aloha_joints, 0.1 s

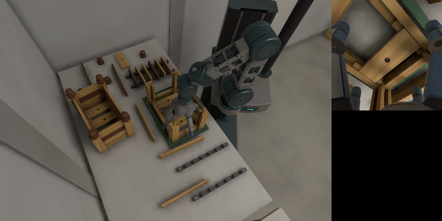R joints 13 58 -8 143 0 45 -106, 300 -253 64, 0 0 -100, 81 59 0, 160, tips 0 -94 158, 94 0 157, 0 94 158, -94 0 157. Torso joints 587. Base. Camera 809 -260 979, -51 -7 -86, -15 99 1
[0.219, 1.005, -0.132, 2.490, 0.002, 0.779, -1.859, 1.00, 0.000, -0.094, 0.158, 0.094, 0.000, 0.157, 0.000, 0.094, 0.158, -0.094, 0.000, 0.157, 0.587, 0.000, 0.000, 0.000]

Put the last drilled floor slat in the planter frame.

[0.218, 1.008, -0.161, 2.471, 0.002, 0.827, -1.860, 0.96, 0.000, -0.082, 0.158, 0.082, 0.000, 0.157, 0.000, 0.082, 0.158, -0.082, 0.000, 0.157, 0.587, 0.000, 0.000, 0.000]
